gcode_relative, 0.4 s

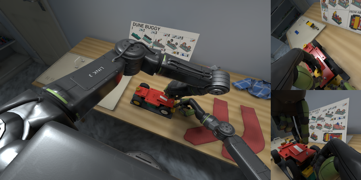R 440 -62 64, -5 85 -52, 89 28 37, 0, tips 21 44 80, 18 42 122, 6 43 75, -10 40 66, -22 39 60. L 443 -28 133, -1 0 -100, -23 -97 0, 16, tips 15 -30 124, 24 -62 125, 7 -61 125, -10 -43 56, -22 -42 51. Base. Head 22 55. Camera 89 26 624, 53 22 -82, 38 -93 0

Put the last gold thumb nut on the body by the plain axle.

T1 M100 (index) 0.5 -0.9 -0.4
T2 G91 G1 X0.2 Y-8.9 Z-9.2 A-0.1 B0.2 C0.8 S1.7
T2 M100 (thumb) 0.0 4.2 1.0
T2 M100 (index) 0.0 -1.9 0.8
T2 M100 (middle) 0.4 -1.8 1.0
